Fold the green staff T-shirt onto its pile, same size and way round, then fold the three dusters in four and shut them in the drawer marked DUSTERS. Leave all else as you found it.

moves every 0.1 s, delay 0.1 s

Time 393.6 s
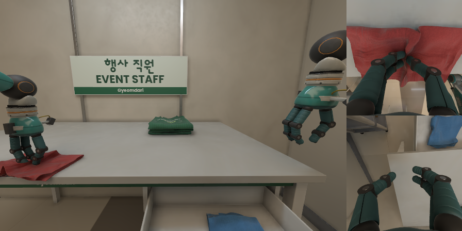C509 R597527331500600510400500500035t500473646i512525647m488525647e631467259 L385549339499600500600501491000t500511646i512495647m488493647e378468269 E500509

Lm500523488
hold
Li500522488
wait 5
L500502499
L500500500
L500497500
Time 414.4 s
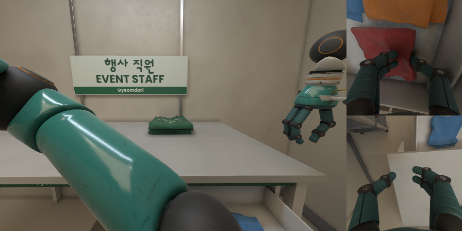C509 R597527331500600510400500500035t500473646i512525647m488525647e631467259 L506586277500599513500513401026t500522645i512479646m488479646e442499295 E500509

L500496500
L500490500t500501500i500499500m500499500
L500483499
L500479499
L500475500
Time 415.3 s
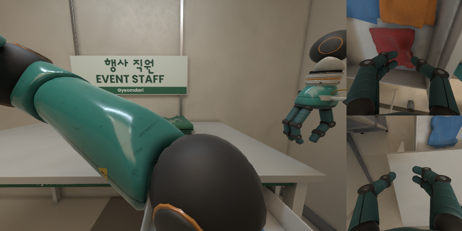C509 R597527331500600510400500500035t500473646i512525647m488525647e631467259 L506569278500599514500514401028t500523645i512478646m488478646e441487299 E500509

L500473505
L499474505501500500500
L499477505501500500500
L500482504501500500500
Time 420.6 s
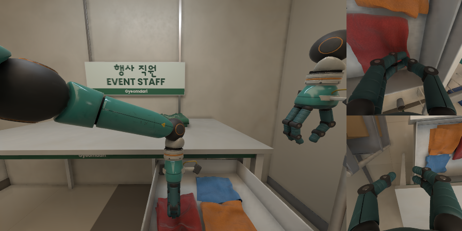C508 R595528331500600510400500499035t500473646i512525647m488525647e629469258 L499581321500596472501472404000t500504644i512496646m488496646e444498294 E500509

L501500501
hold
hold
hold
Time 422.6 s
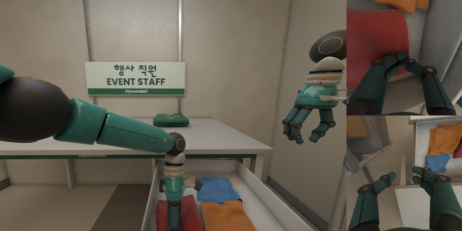C508 R595528331500600510400500499035t500473646i512525647m488525647e629469258 L499591314500594466501466406000t500500643i512498645m488498645e446504292 E500509

hold
Lm500516491
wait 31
L500496500
L500492501501500500500
L500486502502500500500
L500481502503500500500t500483489i500515492m500514492
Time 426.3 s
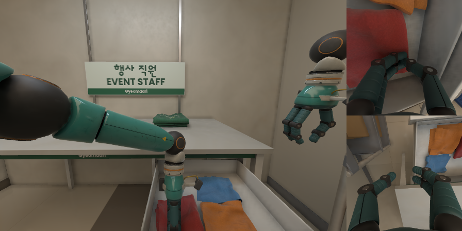C508 R595528331500600510400500499035t500473646i512525647m488525647e629469258 L499588314500594467501467406000t500500643i512498645m488498645e444502293 E500509

L500476503504500500500t500484490i500514493
L500474503505500500500t500483489i500515492m500515492
L500472503506500500500t500489493i500510495m500510495
L500471502506500500500t500501499i500500499m500500499
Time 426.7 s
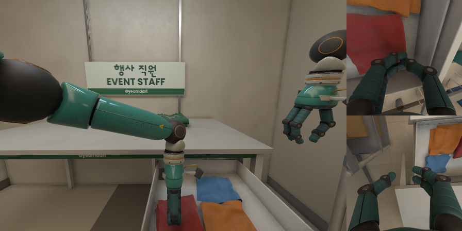C508 R595528331500600510400500499035t500473646i512525647m488525647e629469258 L499578316500596473501473404000t500500643i512498645m488498645e439495295 E500509

L500470500507500500500t500512502i500490502m500490502
L500470496508500500500t500510502i500492502m500492502
L500472493508500500500t500513502i500489502m500489502
L500475491508500500500t500507501i500494501m500494501
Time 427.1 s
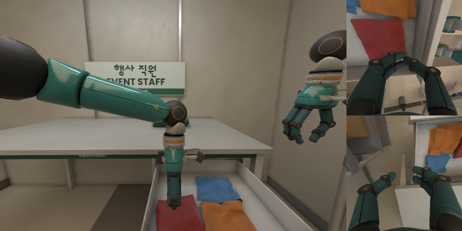C508 R595528331500600510400500499035t500473646i512525647m488525647e629469258 L499565315500599485501485401002t500510645i512491646m488491647e432485297 E500509

L500480487509500500500t500505501i500495500m500494500
L501485482510500500500t500503501i500497500e491482501
L501490479509500500500t500502500
L501494478507500500500t500501500
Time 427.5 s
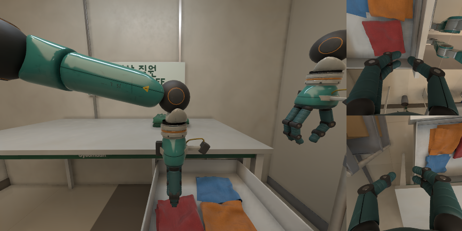C508 R595528331500600510400500499035t500473646i512525647m488525647e629469258 L499557309500600499501499400015t500517646i512485647m488485647e428478297 E500509

L501497482505500500500
L501499487504500500500
L500500493
L500500497
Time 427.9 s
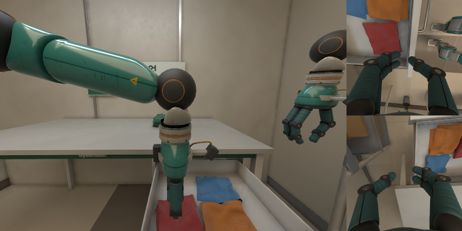C508 R595528331500600510400500499035t500473646i512525647m488525647e629469259 L500556302500600507501507400016t500517646i512484647m488484647e428477297 E500509

hold
hold
L500500494502500500500
L500501488505500500500
L501504481508500500500
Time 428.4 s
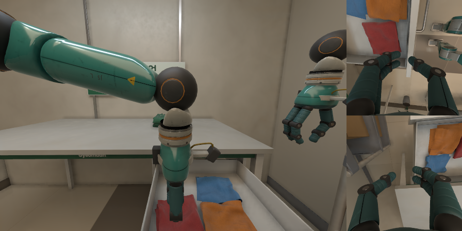C508 R595528331500600510400500499035t500473646i512525647m488525647e629469258 L500556300500600509501509400016t500517646i512484647m488484647e428477297 E500509

L501507477510500500500
L501510476512500500500
L501513478513500500500
L501517483512500500500
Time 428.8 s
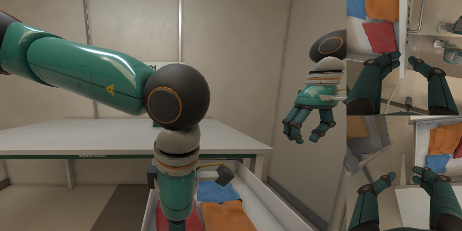C508 R595528331500600510400500499035t500473646i512525647m488525647e629469259 L500559292500597525501525403016t500517646i512484647m488484647e433481298 E500509

L500521488511500500500
L500525492510500500500
L500529494510500500500
L501530497510500500500
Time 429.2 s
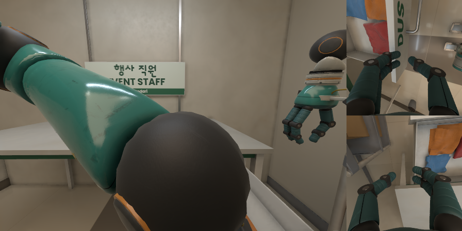C508 R595528331500600510400500499035t500473646i512525647m488525647e629469258 L500569287500591540501540409016t500517646i512484647m488484647e440490297 E500509

L500529499509500500500
L500526501507500500500
L500522503505500500500
L500516504504500500500
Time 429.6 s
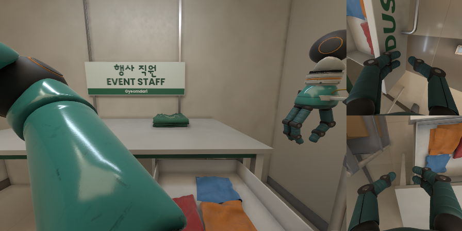C508 R595528331500600510400500499035t500473646i512525647m488525647e629469259 L500581287500586551501551414016t500517646i512484647m488484647e444499294 E500509

L500511504503500500500
L499506503
L500502501
hold
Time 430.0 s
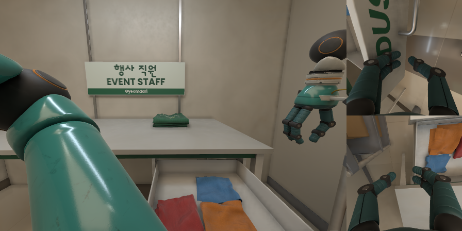C508 R595528331500599510400500499035t500473646i512525647m488525647e629469258 L500585288500584555501555416016t500517646i512484647m488485647e445501293 E500509

Lm500499500
L500500501
L500500503
L500500505
L500501507501500500500i500499500
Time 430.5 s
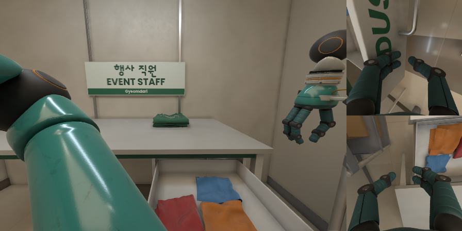C508 R595528331500599510400500499035t500473646i512525647m488525647e629469259 L500585289500584554501554416014t500517646i512486647m488486646e445501293 E500509

L500502509i500498500
L500502512501500500500m500496501
L499502514501500500500i500496501m500495501
L499503516501500500500i500495501m500494501
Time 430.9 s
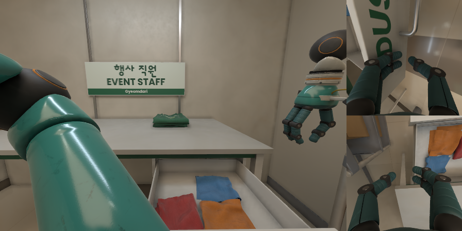C508 R595528331500599510400500499035t500473646i512525647m488525647e629469259 L500585292500583556501556417013t500517646i512487646m488488646e445501294 E500509

L499503517501500500500i500494501m500493502
L499502518502500500500m500492502
L500502519502499500500
L500501521502499500500i500494502m500492502
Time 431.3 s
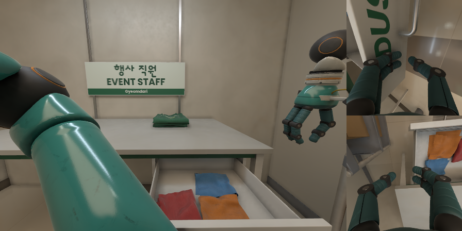C508 R595528331500599510400500499035t500473646i512525647m488525647e629469259 L500586297500581559501559419015t500517646i512486646m488486646e444500294 E500509

L499501523502500500500
L499501523503500501500
L500500523503500501500i500495502m500493502
L500500523503500500500m500493502
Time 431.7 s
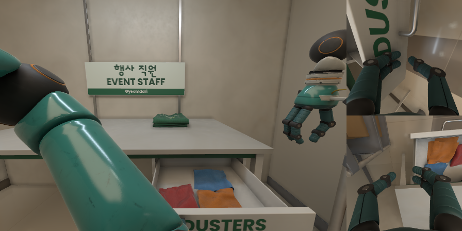C508 R595528331500599510400500499035t500473646i512525647m488525647e629469259 L500586305499579562500562421016t500517646i512485647m488485646e444499294 E500509

L500499524503500500500
L500499524503500500500i500495501m500493502
L500499524504500500500
L500499524504500500500
